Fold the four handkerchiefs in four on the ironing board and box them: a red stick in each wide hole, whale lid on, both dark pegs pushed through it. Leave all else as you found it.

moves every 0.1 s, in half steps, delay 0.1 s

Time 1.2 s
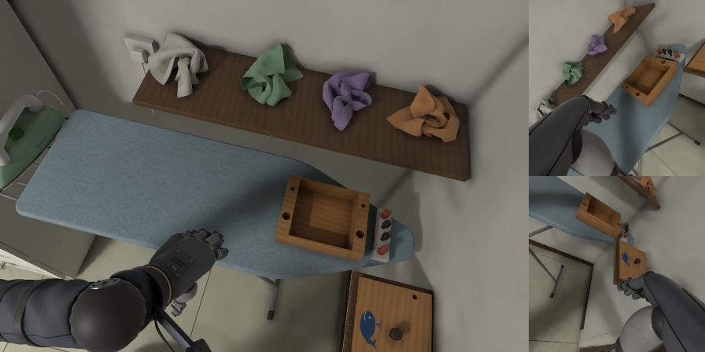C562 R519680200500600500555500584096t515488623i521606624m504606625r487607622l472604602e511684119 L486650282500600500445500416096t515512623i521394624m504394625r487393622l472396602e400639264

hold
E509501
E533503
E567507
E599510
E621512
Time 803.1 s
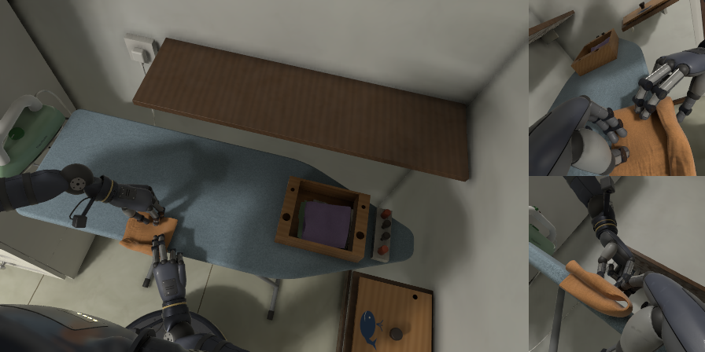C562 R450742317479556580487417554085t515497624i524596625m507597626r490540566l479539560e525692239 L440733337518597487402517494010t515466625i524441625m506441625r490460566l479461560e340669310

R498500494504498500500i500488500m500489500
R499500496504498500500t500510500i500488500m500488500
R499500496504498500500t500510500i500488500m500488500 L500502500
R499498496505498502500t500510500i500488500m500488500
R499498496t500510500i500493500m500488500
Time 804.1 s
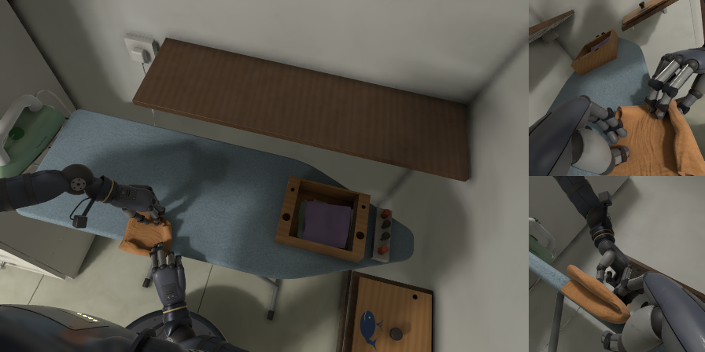C562 R449741315476548584486412546037t515523625i524575626m507574626r490540566l479539560e524692240 L440733337518597487402517494010t515466624i524441625m506441625r490460566l479461560e340669310

R499498496505498502500t501507498m500494498r500500499l500500499 Lt499501500
R499498496503498503500t500499500i500498500m500498500r499500500l500499500
R499496496503498501500
R499496498504498500500m500499500r500500501l500500501
R499496498504498500500
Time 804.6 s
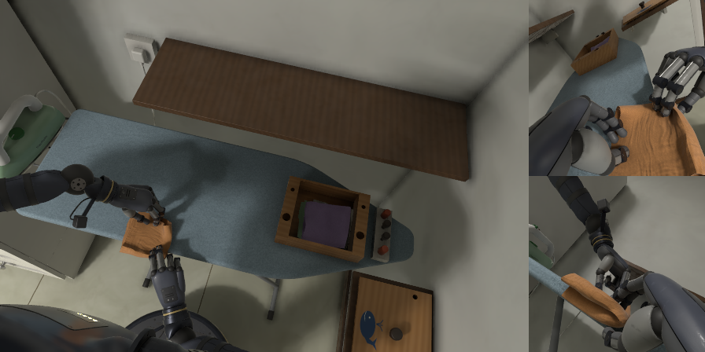C562 R448740314474545585487411543030t515525624i523570625m506570626r490540566l479539560e524692240 L440734337518597487402517494010t515466624i524441625m506441625r490460566l479461560e340669310

R497496499505498502500
R497494499505498502500
R497494499504498500500
Lt499502500
hold
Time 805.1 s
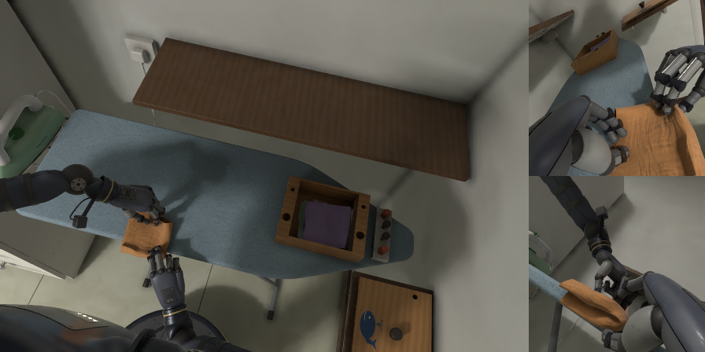C562 R447738314472541587487409538031t515524624i523570625m507570625r490540566l478539560e523692241 L440734337518597487402517494010t515466624i524441625m506441625r490460566l479461560e340669310

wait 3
Rt500504500i500495500m500495500
R501496502 Lt499501501
R501494502t500504500i500495500m500495500
R501494502t500504500i500495500m500494500
R501494502i500495500m500495500
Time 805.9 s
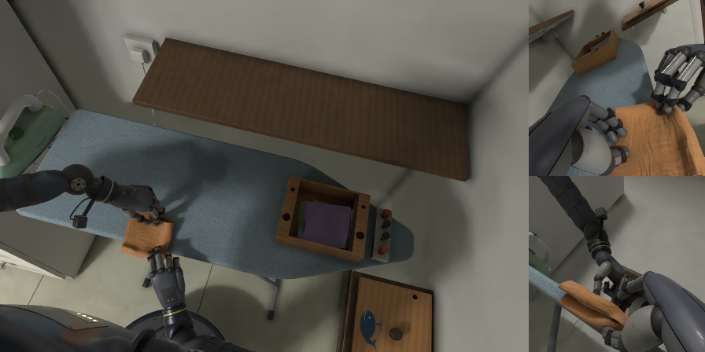C562 R448738314472541587487409539022t515528624i523564626m507565626r490540566l478539560e524692241 L440733337518597487402517494010t515466625i524441625m506441625r490460566l479461560e340669310

R500494504t500504500i500494500m500494500
R500494504t500504500i500494500m500494500
R500494504i500494500m500494500 L500500500t499502500
R501494502t499504500i500494499m500494499
R501494502t499504500i500494499m500494499 L500502500
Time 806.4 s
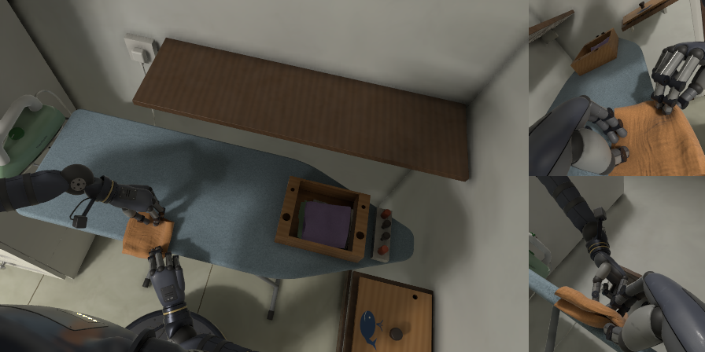C562 R447736315472541587487409539008t516533624i524556626m507556626r490540566l478539560e525692241 L440733337518597487402517494010t515466625i524441625m506441625r490460566l479461560e340669310

Rt499504500i500494500m500494500
Rt500505500m500495500
Rt500506500i500495499m500494500
Rt500507499i500495498
Rt500509497i499495498m499495497r500500499l500500499
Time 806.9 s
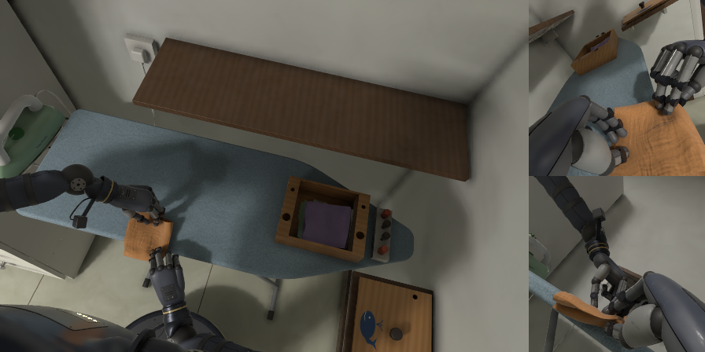C562 R448735315472541587487409538001t515535626i525551626m507551627r490540566l478539560e525692241 L440733337518597487402517494010t515466624i524441625m506441625r490460566l479461560e340669310

Rt501521492i496490496m498489494r500500497l501500497
Rt503531487i494486494m497484491
Rt503533485i494484493m497483490r500500497 Lt500502500
Rr500500497l501500497
Rr500500497
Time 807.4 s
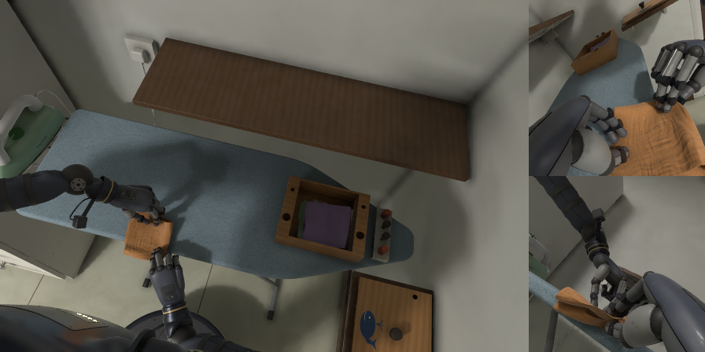C562 R447735315472540587487409538000t514535625i522550626m507550627r490540563l479539557e525692241 L440734337518597487402517494010t515466624i524441625m506441625r490460566l479461560e340669310

Rr500500497
Rr500500497l500500498 Lt500501501
Rl500500498
Rr500501497l500500498
Rl500501498 L500500500t500505501i500497500m500497500
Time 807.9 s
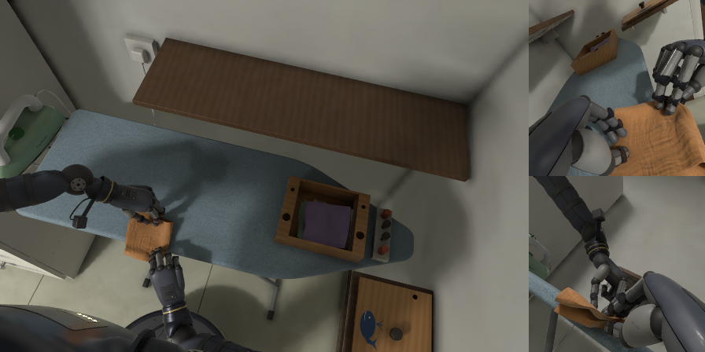C562 R447735315472540587487409538000t515535625i525548625m506550627r491540559l479539553e525692241 L440733337518597487402517494010t515466624i524441625m506441625r490460566l479461560e340669310

L498490501499498498500t500515500i500489500m500489500
Rr499501499 L496478500499496498500t500526499i500481500m500481500
Rl500501499 L489464498499492496500t500523499i500481500m500481500
Rr499501499 L483454496497490493500t500512499i500487500m500487500
Rr500502499l500501499 L470456494498484488500t500502500
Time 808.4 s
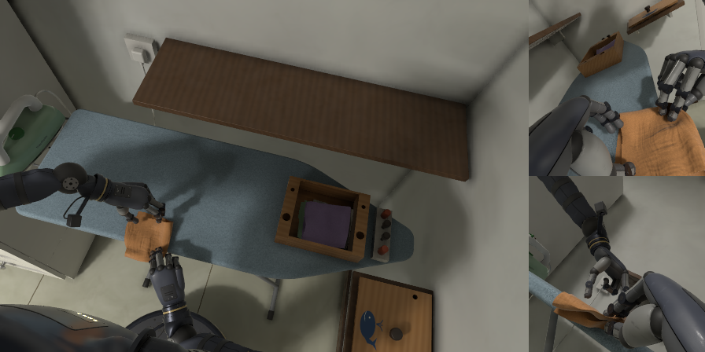C562 R447735315471540587487409538000t515535625i525548625m506550627r490541557l478541551e525692241 L438726337522597487403520488056t515491624i524420625m506419625r490460566l479461560e335666309

L460462491500476483500
L450468487502474482500
L442474483500476483500
L442478481499476481500
Ri494487494 L443482479499474479500
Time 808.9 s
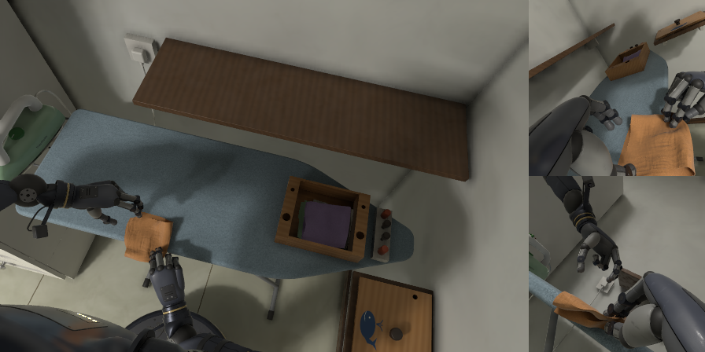C562 R447735315472540587487409538000t515535625i525548625m506550627r490543556l478541551e525692241 L425717333540592494413536467056t515489624i524418625m506418625r490460566l479461560e318656296

L449488478499476481500
L457492477500478483500
Ri496485493 L468496476503480484500
L475502473507484485500e499532394
L481508471513488482500e519550373
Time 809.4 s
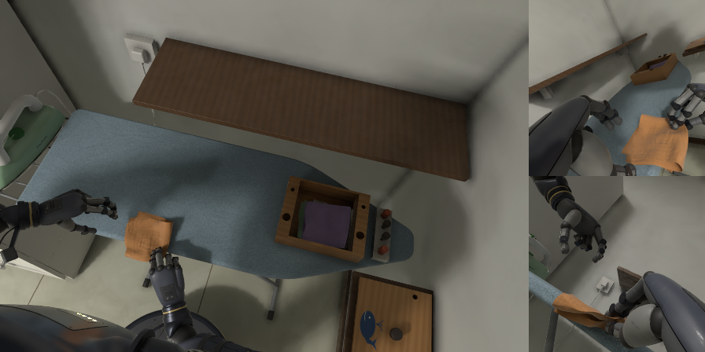C562 R447735315471540587487409538000t514535625i523549625m506550627r490543556l478541551e525692241 L414715327554584505428550452056t515489624i524418625m506418625r490460566l479461560e311656272

L481518467518490480500
L479528461523492481500
L483536459525492482500
L492542462525492482500
L500546466525494482500
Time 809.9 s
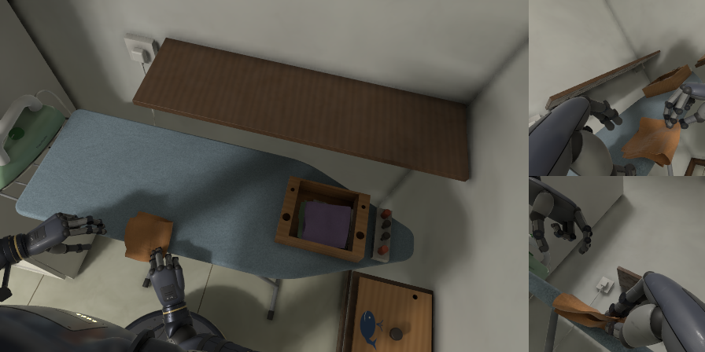C562 R447735315472540587487409538000t514535625i523549625m506550627r490543556l478541551e525692241 L410722318567569526443571459056t515489624i524418625m506418625r490460566l479461560e330672236

L506548470523494483500
L518548478522494483500
L532548488519496487500e566542499
L544544497515500490500e553540516
L549540505512500491500e550536524
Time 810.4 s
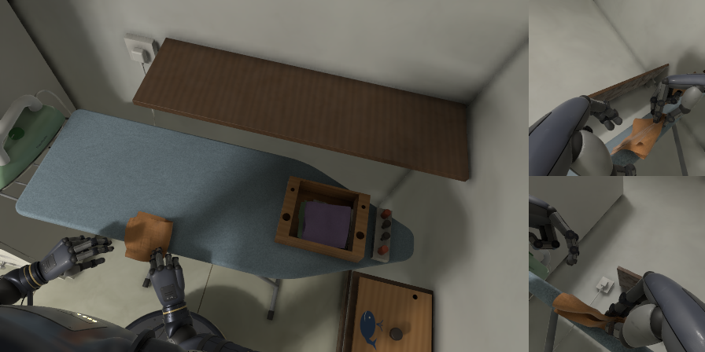C562 R447735315472540587487409538000t514535625i523549625m506550627r490543556l478541551e525692241 L417734313575552541456585472056t515489624i524418625m506418625r490460566l479461560e351684230

L552530515508500493500
L553520521507500495500
L546512526e523520532
L536506527e509514531
L524502523
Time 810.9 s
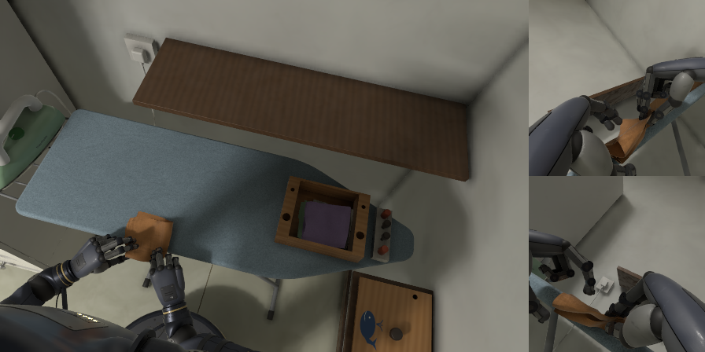C562 R448735315471540587487409538000t514535625i523549625m506550627r490543556l478541551e525692241 L430739319577547544459588477056t515489624i524418625m506418625r490460566l479461560e360690238

L516500515
L510500509
hold
hold
Lt500498500i500501500m500501500
L497498499t500493500i500505500m500505500
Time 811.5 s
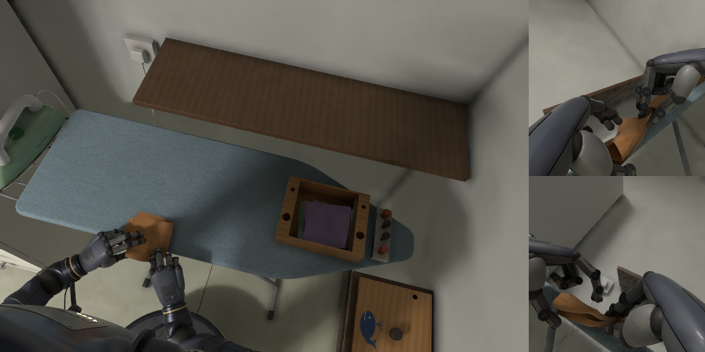C562 R447735315472540587487409538000t514535625i523549625m506550627r490543556l478541551e525692241 L432739321577547544459588477056t515489624i524418625m506418625r490460566l479461560e361691240

L497496499
L497494499i500505500m500505500
L497494499t500496500i500505500m500505500
L497496497t500497500i500505500m500505500
L497496499t500497500i500505500m500505500
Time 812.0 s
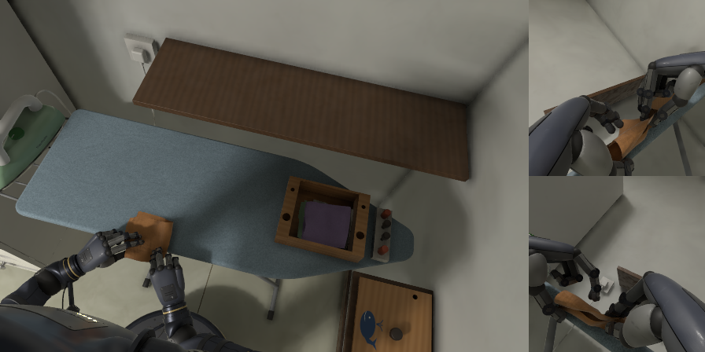C562 R447735315472540587487409538000t514535625i523549625m506550627r490543556l478541551e525692241 L431738320577547544459588477040t515481624i524426625m506426625r490460566l479461560e360691238

L497494499t500496500i500505500m500505500
L497494499t500496500i500505500m500505500
L497496499t500496500i500505500m500505500
L497496499t500496500i500505500m500505500
L497494499t500496500i500505500m500505500
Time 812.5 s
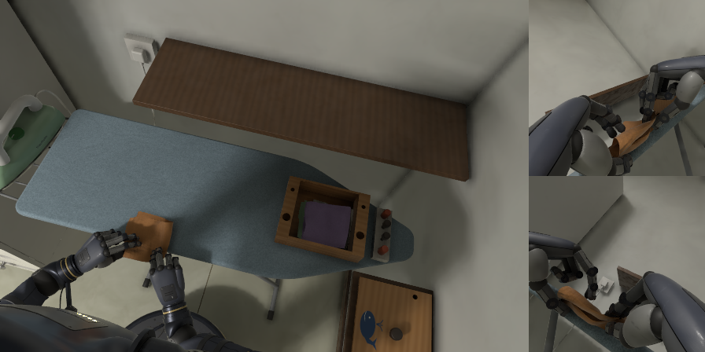C562 R447735315472540587487409538000t514535625i523549625m506550627r490543556l478541551e525692241 L431736320577547544459588477028t515476624i524433625m506433625r490460566l479461560e360690237

L497494499t500496500i500505500m500505500
L497496499t499495500i500505500m500505500
L497496499t499495500i500505500m500505500
L497494499t500495500i500505500m500505500
L497494499t500495500i500505500m500505500
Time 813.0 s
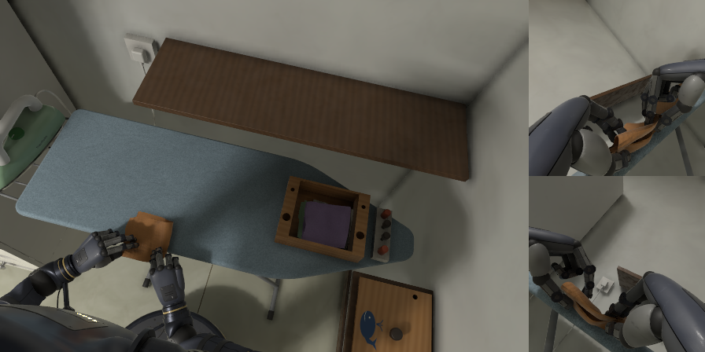C562 R447735315472540587487409538000t514535625i523549625m506550627r490543556l478541551e525692241 L430735320577547544459588477014t515470624i524441626m506441626r490460566l479461560e359689236

L497496499t500495500i500506500m500505500
L497496499t500495500i500506500m500506500
Lt500495500i500506500m500506500
Lt500495500i500506499m500506500
Lt500494500i500506499m500506500
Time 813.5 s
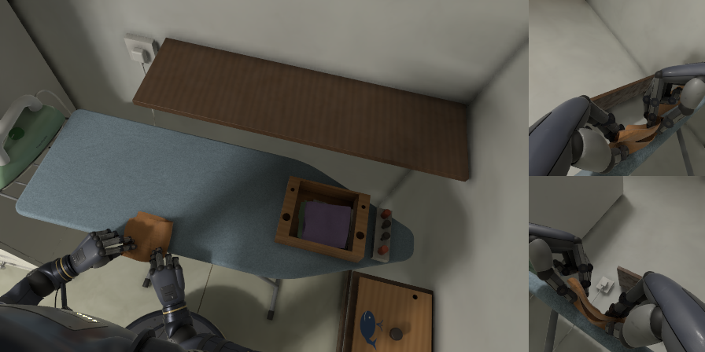C562 R447735315472540587487409538000t514535625i523549625m506550627r490543556l478541551e525692241 L429734319577547544459588477001t515465625i524448626m506448626r490460566l479461560e358689236

Lt500492499
Lt500490497i498505498m499506497
Lt502477492i496510496m498513493r500500498l500499498
Lt503467486i494514494m498517490r500500497l501500497
Lt504465484i494515493m499518489l501499497
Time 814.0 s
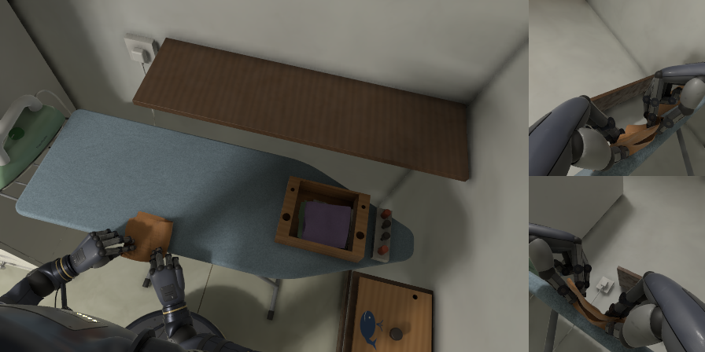C562 R447735315472540587487409538000t514535625i523549625m506550627r490543556l478541551e525692241 L429734319577547544459588477000t514465626i525452625m504449627r490460564l479461558e358689236

Lr500500497l501499497
Li493512494m499518489r500500497
Ll500500498
Li493514494r500500497l500500498
Lt504466485i494516493l500500498
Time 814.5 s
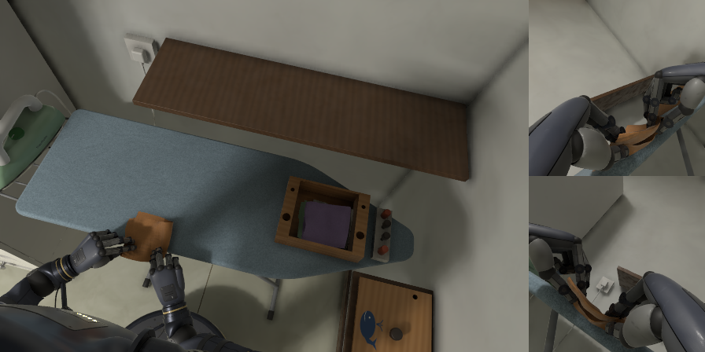C562 R447735315472540587487409538000t514535625i523549625m506550627r490543556l478541551e525692241 L429734319577547544459588477000t515464625i524450625m507450627r491460560l479460554e358689236

R501500502 L500498500r499499497l500499498
R501492502496500500500 L501490502498502501500l500499498
R501480504492500501500 L501482504496504501500
R500468506487502500500 L502472506494504500500r500499499
R501458508485502499500 L501466508492504501500l500499499
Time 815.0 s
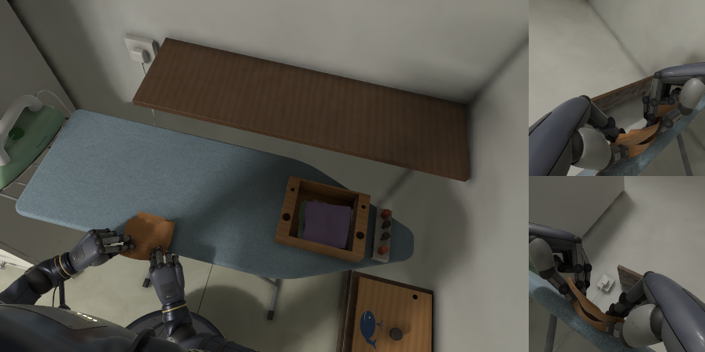C562 R448732316472545585487411544000t514535625i523549625m506550626r490543556l478541551e528690240 L430730320577548541458587475000t515464626i524452625m507450627r490459557l478459552e355688236

R502454512485502499500 L502460510490504502500r500499499e462488508
R504452516484502502500 L503458514488504502500r500499499
R503452518482500503500 L504456518486502503500r500498499
R504452522482500503500 L505454524484500504500
R505454526482500504500 L505454526482500504500
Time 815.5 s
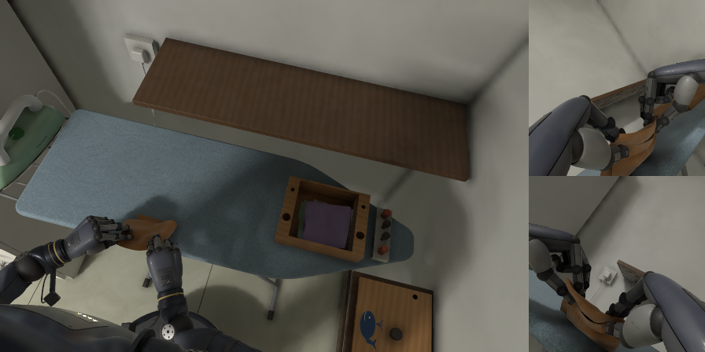C562 R448719320472559576489419558000t514535625i523549625m506550626r490543556l478541551e535687236 L430719324577555533455583466000t515464626i524452625m507450627r490457556l478458551e345685240

R508456527481500505500 L505456526481500505500
R508456527479500506500 L505456526478500504500e438476562
R505458526477500507500 L506458528476500505500
R505464524478500504500 L507464523476500505500
R504470522480500503500 L505470519480500503500
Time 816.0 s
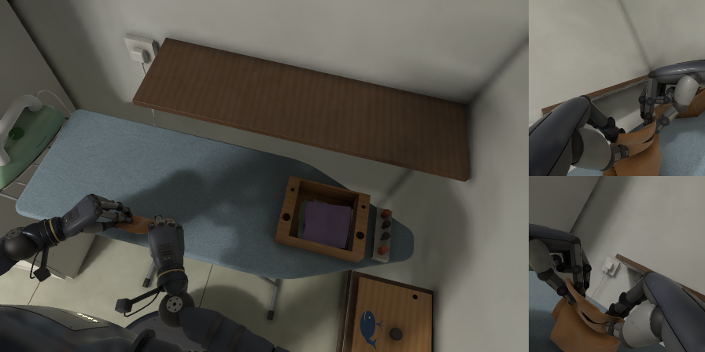C562 R450708326469571563492432573000t514535625i523549625m506550626r490543556l478541551e538685239 L432708330574564520451571450000t515464626i524452625m507449627r490457556l478458551e329677257

R504478516484500504500 L503476514486500503500
R503484509489500504500 L503482509491500503500
L501492504
hold
hold
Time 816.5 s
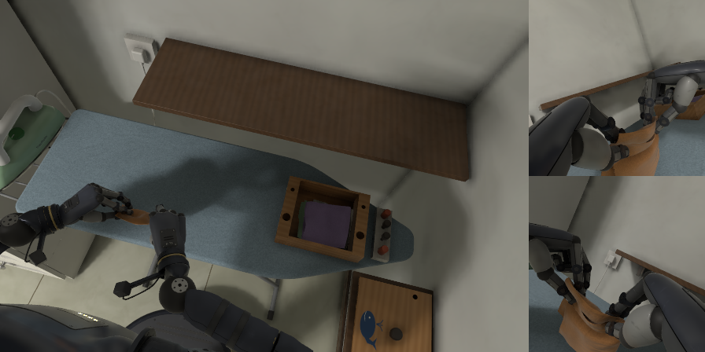C562 R451705329467576557494439579000t514535625i523549625m506550626r490543556l478541551e540684243 L432705333573567515450566444000t515464626i524452625m507449627r490457556l478458551e323672267

hold
hold
hold
hold
R500498500
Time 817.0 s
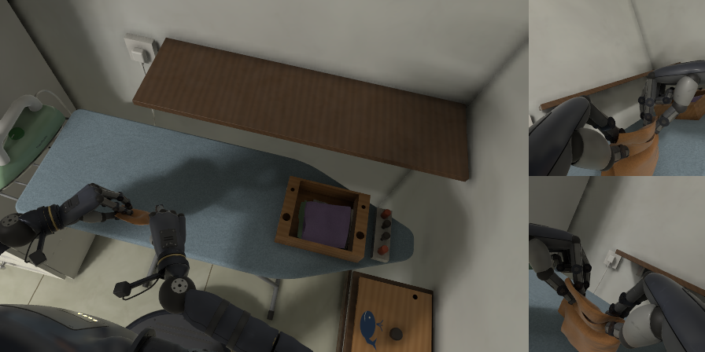C562 R451705329467576557494438579000t514535625i523549625m506550626r490543556l478541551e539684243 L432705333573567515450566444000t515464626i524452625m507449627r490457556l478458551e323672267

hold
R500500500499500498500
R500500500
hold
hold
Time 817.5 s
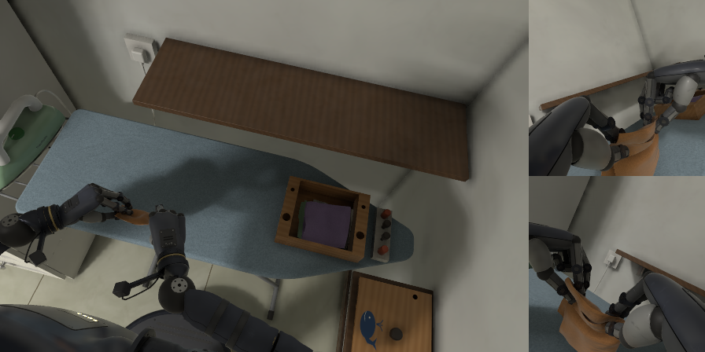C562 R451705328468576556493439579000t514535625i523549625m506550626r490543556l478541551e539684244 L432705333573567515450566444000t515464626i524452625m507449627r490457556l478458551e323672267

hold
hold
hold
hold
hold
